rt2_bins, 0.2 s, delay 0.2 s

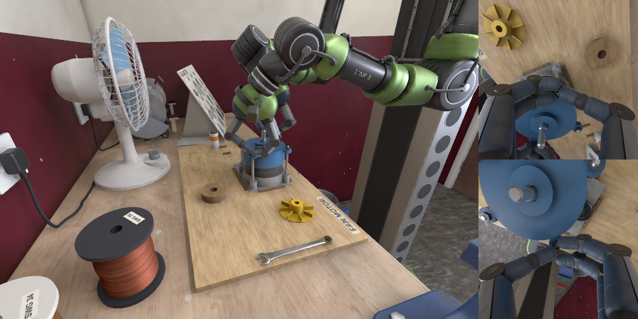R 457 40 109, -2 5 -100, 44 -90 -5, 0, tips 0 -11 128, 12 8 131, -12 3 129. L 554 134 108, 4 -2 -100, 87 -50 5, 0, tips 0 9 128, 12 -6 130, -12 -10 130. Base. Camera 721 562 322, -27 -86 -44, -95 32 -3

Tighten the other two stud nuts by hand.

0 128 130 128 127 128 39 255 128 128 128 128 128 128 128 128 128 129 126 129 128 127 39 255 128 127 128 128 128 128 128 128 128 128 128 128
